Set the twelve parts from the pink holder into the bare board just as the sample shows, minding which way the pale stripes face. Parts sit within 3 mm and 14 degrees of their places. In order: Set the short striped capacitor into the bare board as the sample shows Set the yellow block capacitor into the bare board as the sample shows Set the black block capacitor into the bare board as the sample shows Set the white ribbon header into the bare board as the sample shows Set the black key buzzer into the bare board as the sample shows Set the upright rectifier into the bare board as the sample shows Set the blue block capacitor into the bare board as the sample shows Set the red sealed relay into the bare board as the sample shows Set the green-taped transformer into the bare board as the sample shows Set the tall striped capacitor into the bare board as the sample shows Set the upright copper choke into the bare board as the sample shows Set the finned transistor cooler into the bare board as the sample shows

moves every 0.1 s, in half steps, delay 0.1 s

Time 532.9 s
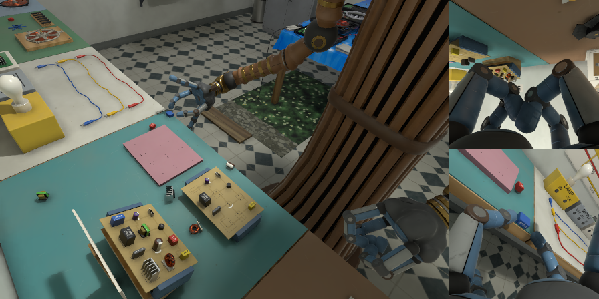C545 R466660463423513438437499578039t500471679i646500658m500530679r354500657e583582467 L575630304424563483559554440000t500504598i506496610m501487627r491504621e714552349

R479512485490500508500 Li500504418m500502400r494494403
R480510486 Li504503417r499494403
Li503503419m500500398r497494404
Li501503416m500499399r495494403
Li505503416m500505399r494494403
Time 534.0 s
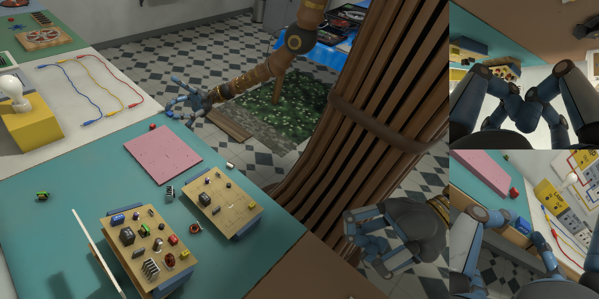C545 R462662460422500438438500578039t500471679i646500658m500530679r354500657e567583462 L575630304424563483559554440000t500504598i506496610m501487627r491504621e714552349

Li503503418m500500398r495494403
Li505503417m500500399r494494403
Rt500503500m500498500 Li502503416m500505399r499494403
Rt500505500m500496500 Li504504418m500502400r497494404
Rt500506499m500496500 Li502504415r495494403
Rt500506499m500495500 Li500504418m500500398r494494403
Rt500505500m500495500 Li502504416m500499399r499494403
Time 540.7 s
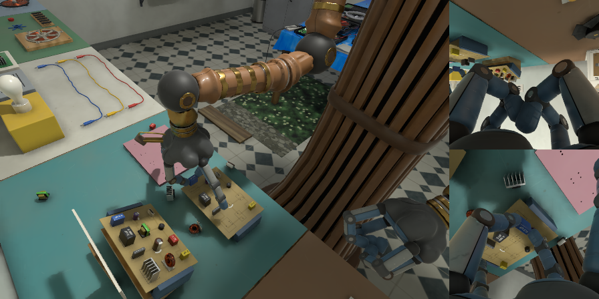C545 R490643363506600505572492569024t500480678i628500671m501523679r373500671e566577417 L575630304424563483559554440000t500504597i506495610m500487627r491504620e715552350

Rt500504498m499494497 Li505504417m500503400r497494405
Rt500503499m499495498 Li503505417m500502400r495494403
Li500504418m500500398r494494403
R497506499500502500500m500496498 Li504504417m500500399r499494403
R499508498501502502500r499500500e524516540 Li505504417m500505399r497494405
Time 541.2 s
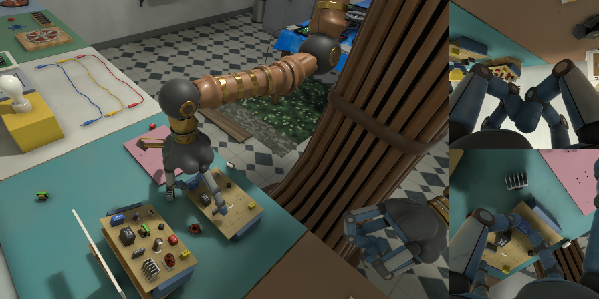C545 R491646362506600505573492568024t500479679i628500671m500522678r373500671e567576414 L575630304424563483559554440000t500504597i506495610m500487627r491504621e715552350

R501510497501502504500e532514537 Li503505417m500502400r495494403
R501510497e531514535 Li500504418r494494403
R498510501500502500500e526512533 Li504504417m500500398r499494403
R496510501m501496498r499500499e525512531 Li505504417m500505398r497494405
R497512499e524512529 Li503505418m500503400r495494403
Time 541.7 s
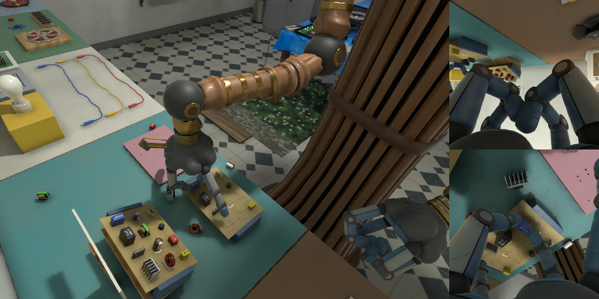C545 R491646362504600505574494567024t500479679i628500671m500522678r371500671e571575412 L575630304424563483559555440000t500504597i506496610m500487627r491504621e715552350

R497512499e524512529 Li500504418m500502400r494494403
R497512499r501500500e526512528 Li504504417m500500398r499494403
R497514499e526510528 Li505504417m500500399r497494405
R497514499e528510528 Li503505417m500505399r495494403
R497512499 Li500504418m500502400r494494403
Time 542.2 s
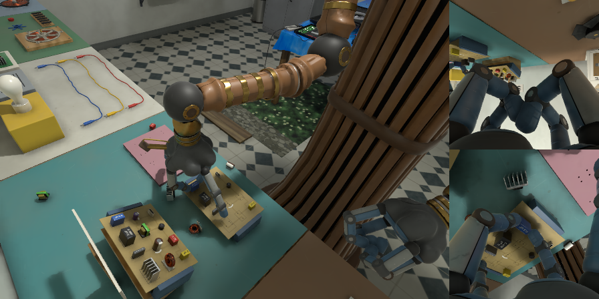C545 R491648362504600505574494567024t500479679i628500671m501522678r372500670e572574409 L575630304424563483559554440000t500504597i506496610m500487627r491504620e715552350

Li504504417r499494403
Li505504417m500500398r497494405
Li504503417m500505398r495494403
Li503504419m500503400r494494403
Lm500502400r499494403
Li503503419m500500398r497494405
Li504505418m500500399r495494403
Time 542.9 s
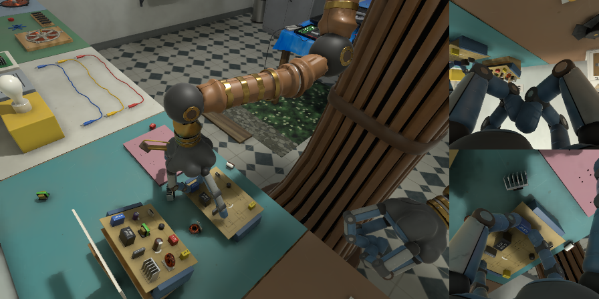C545 R491648362504600505574494567024t500479679i628500671m501522678r372500670e573573409 L575630304424563483559554440000t500504597i506496610m500487626r491504620e715552350

R497506499 Li506503417m500505399r494494403
Li504504418m500502400r499494403
Rm499496499 Li501504416m500501398r497494405
Li504503419m500500399r495494403
Rt500502499m500498499 Li504503417m500505398r494494403
Rt500501500m501499499 Li503504419m500503400r499494403
Rt500499500m501501499 Lm500502400r497494405
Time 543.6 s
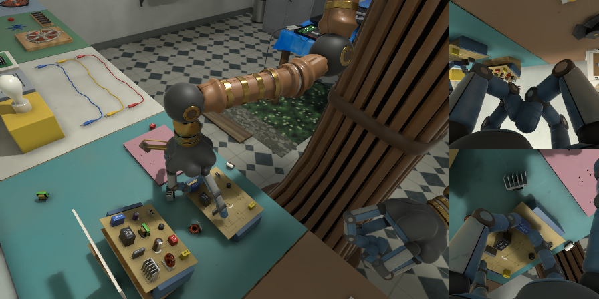C545 R491648362504600505574494567024t500479679i628500671m500523679r372500670e573573409 L575630304424563483559554440000t500504597i506496610m500487627r491504620e715552350

Rt500498500 Li503503419m500500398r495494403
Rt500497500m500502500 Li504505418m500500399r494494403
Rt500497500m500503500 Li506503417m500505399r499494403
Rt500497500i505500497m500502500r495500497 Li504504418m500502400r497494405
Ri511500492m499501500r489500493 Li501504416m500501398r495494403
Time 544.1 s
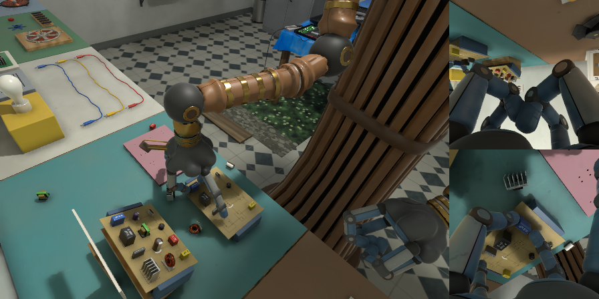C545 R491648362504600505574494567031t500476679i628500671m501526678r372500670e573573409 L575630304424563483559554440000t500504597i506496610m500487627r491504620e715552350

R497500497t500498500i514500490r488500492 Li504503419m500500399r494494403
R497484497i512500491r489500492e534506517 Li505503417m500505399r499494403
R499474498m500501501r493500494e543502505 Li503504419m500503400r497494405
R500476500i504500497r495500496e540502508 Lm500502400r495494403
R497482499i502500498e535504512 Li503503419m500500398r494494403
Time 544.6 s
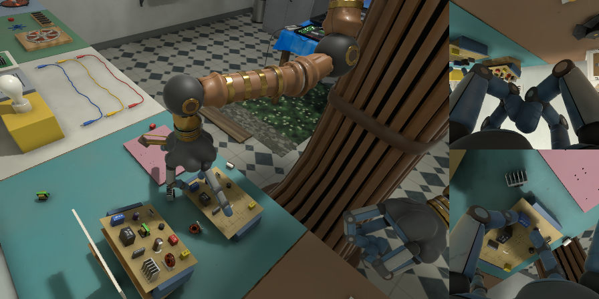C545 R491643362504600504575494566034t500473679i644500659m500527679r357500660e575572406 L575630304424563483559554440000t500504597i506496610m500487626r491504620e715552350

Li504505418m500505399r499494403
Ri501500499 Li506503417m500503400r497494405
Ri504500496 Li500504418m500502400r495494403
Li504503417m500500398r494494403
R497498499 Li502504416m500500399r499494403
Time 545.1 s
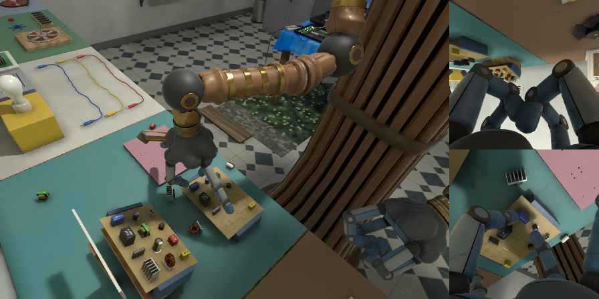C545 R491641362504600505574494567034t500473679i643500660m500527679r354500658e576571403 L575630304424563483559554440000t500504597i506496610m500487626r491504620e715552350

R497480499e539502506 Li504503417m500505399r497494405
R497468497e547492488 Li503504419m500502400r495494403
R499468496e548488486 Lm500501398r494494403
R497478499e544490491 Li503503419m500500398r499494403
R496492500e538498504 Li504505418m500505399r497494405
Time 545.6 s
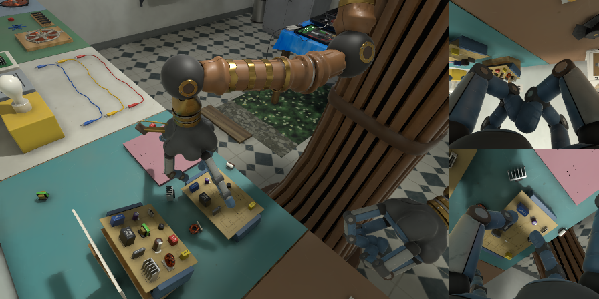C545 R492633362504600504574494566034t500473679i643500660m500527679r354500658e579568397 L575630304424563483559555440000t500504597i506496610m500487626r491504620e715552350

Li506503417m500503400r495494403
Li504504418m500502400r494494403
Li501504416m500500398r499494403
Li504503419m500499399r497494405
Li505503417m500505399r495494403
R497506497 Li503504419m500502400r494494403
Lm500501398r499494403
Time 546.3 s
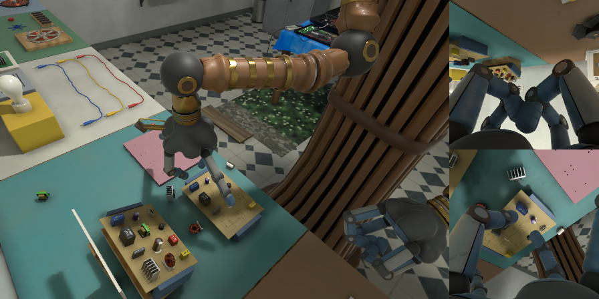C545 R491632362504600505574494566034t500473679i643500660m500527679r354500658e580566395 L575630304424563483559554440000t500504597i506496610m500487626r491504620e715552350

Li502504416m500500399r497494405
Li501504418m500505399r495494403
Li505504418m500502400r494494403
Li500504418m500501400r499494403
R495504498 Li504503417m500500398r497494405
R491504499 Li505504417m500505398r495494403
R488502503500498500500 Li504503417m500503400r494494403
R484502504500496500500 Li503504419m500502400r499494403
R479500506498496501500e519518531 Lm500500398r497494405
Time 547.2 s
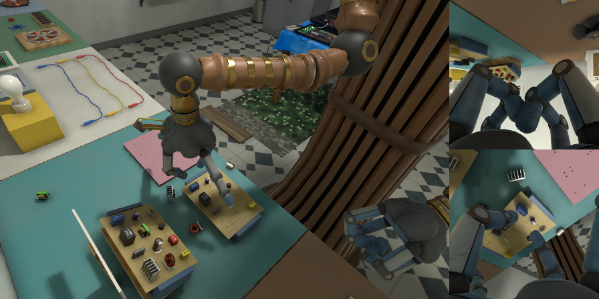C545 R490632362504600505574494567034t500473679i643500660m500527679r354500658e579566395 L575630304424563483559554440000t500504597i506496610m500487626r491504620e715552350

R474498510499496503500e515522537 Li502504416m500499399r495494403
R470496516499494503500e513522538 Li501504418m500505399r494494403
R468496517498492501500e509522539 Li505504418m500502400r499494403
R465496520498492501500e505524541 Li500504418m500501398r497494405
R462496523497490503500e503526546 Li504503417m500500398r495494403
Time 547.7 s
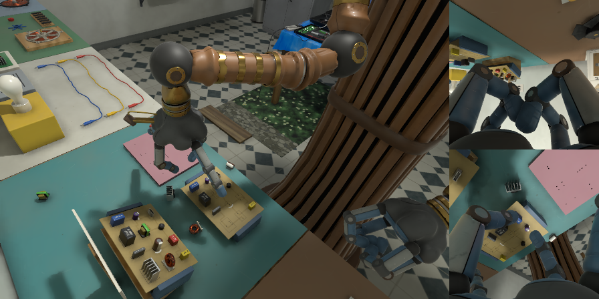C545 R484630366502600504570496571034t500473679i643500660m500527679r354500658e574568398 L575630304424563483559554440000t500504597i506496610m500487626r491504620e715552350

R460494529497488503500e501526551 Li505504417m500505398r494494403
R460494531498488501500e498526555 Li505503417m500503400r499494403
R462498534498486501500e498530561 Li503504419m500502400r497494405
R465498537499484503500e498532565 Lm500500398r495494403
R467498541501484502500e498532572 Li503503419m500499399r494494403
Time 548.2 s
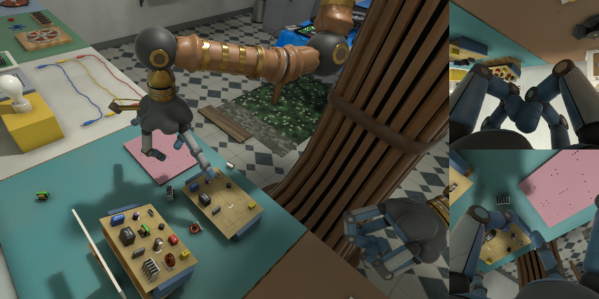C545 R474627374499600502561499579034t500473679i643500660m500527679r354500658e566571405 L575630304424563483559554440000t500504597i506496610m500487626r491504620e715552350

R470498544500482500500e496530577 Li504505418m500505399r499494403
R474502549499482498500e497532581 Li506503417m500502400r497494405
R477506552499480498500e499532586 Li500504418m500501398r495494403
R483506550499478498500e501532592 Li504503417m500500399r494494403
R490504545493474498500e505532601 Li502504416m500505398r499494403
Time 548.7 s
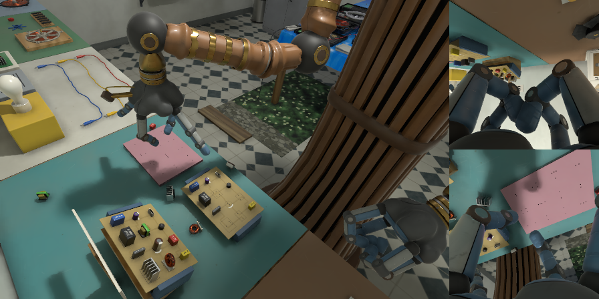C545 R467625387498600503545499589034t500473679i643500660m500527679r354500658e560576416 L575630304424563483559554440000t500504597i506496610m500487626r491504620e715552350

R496504538486470497500e509530610 Li504503417m500503400r497494405
R496494529485470500500e509526606 Li503504419m500502400r495494403
R495480519489472504500e513522594 Lm500500398r494494403
R494472513491474506500e515518582 Li503503419m500499399r499494403
R497472510492472507500e515514578 Li504505418m500505399r497494405
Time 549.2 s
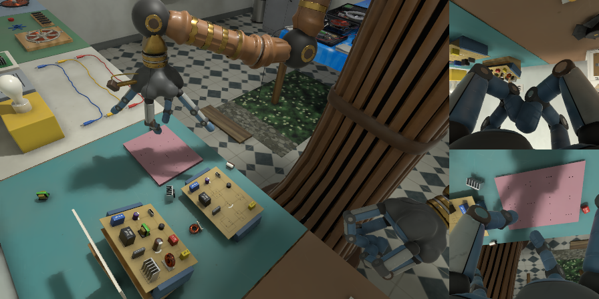C545 R466622396497600493519507598034t500473679i643500660m500527679r354500658e558580432 L575630304424563483559554440000t500504597i506496610m500487626r491504620e715552349

R500478515494472507500e522514577 Li506503417m500502400r495494403
R499494537500478504500e524512577 Li504504418m500501398r494494403
R498508556506482504500e527512575 Li501504417m500500399r499494403
R498512561508482503500e531510574 Li503503419m500505399r497494405
R500512560507482502500 Li501504417m500502400r495494403
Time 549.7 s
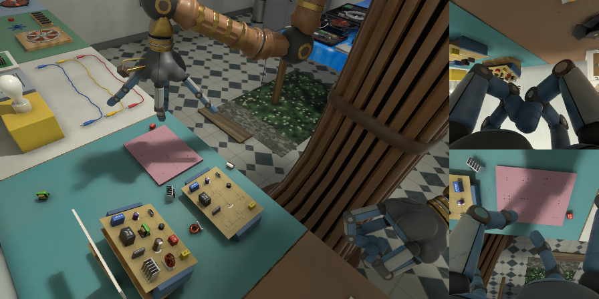C545 R467617404494599490494509599034t500473679i643500660m500527679r354500658e559582442 L575630304424563483559555440000t500504597i506495610m500487626r491504620e715552349

R505516558506484500500 Li506503417m500501400r494494403
R510516554506484500500 Li502504418m500500398r499494403
R513514549506482500500e544506562 Li503503419m500505399r497494405
R514514546506484500500e546504557 Li504505418m500503400r495494403
R519516548506484498500e552502555 Li505503417m500502400r494494403
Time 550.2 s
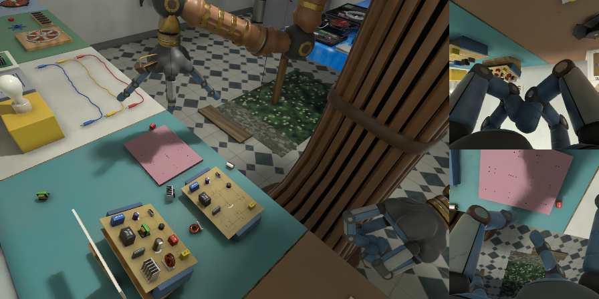C545 R470619419493600495477503597034t500473679i643500660m500527679r354500658e563583452 L575630304424563483559554440000t500504597i506496610m500487626r491504620e715552349

R520516541506484498500e552502551 Li504504419m500500398r499494403
R520516535506484498500e552500544 Li501504417m500500399r497494405
R521514531503486497500e551500542 Li503503419m500505399r495494403
R521512526503488497500e551498538 Li501504417m500502400r494494403
R520512524503488497500e552498535 Li506503417m500501398r499494403
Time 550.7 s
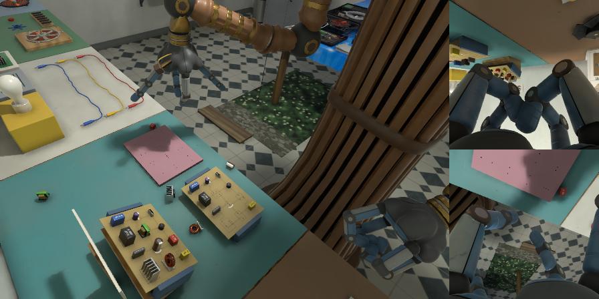C545 R476622430495600499462500593034t500473679i643500660m500527679r354500658e570583458 L575630304424563483559554440000t500504597i506496610m500487626r491504620e715552349

R520512522501488497500e552498533 Li502504418m500500398r497494405
R518512519501490497500e552498529 Li503503419m500505398r495494403
R517510515501492497500e549496526 Li504505418m500503400r494494403
R516510513500492496500e548494524 Li505503417m500502400r499494403
R514510509500492496500e547494522 Li504504419m500500398r497494405
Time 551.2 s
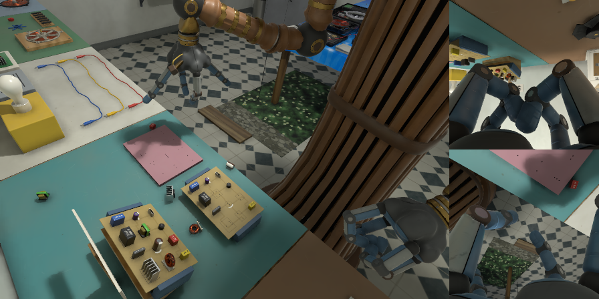C545 R483624436497600500453499588034t500473679i643500660m500527679r354500658e576583461 L575630304424563483559554440000t500504597i506495610m500487626r491504620e715552349

R512510508501494497500e547496522 Li501504417m500500399r495494403
R509508507501494497500e545496521 Li503503419m500505399r494494403
R507506508e542496520 Li501504417m500502400r499494403
R504506505500498500500 Li506503417m500501398r497494405
R501506502500498500500 Li502504418m500500398r495494403
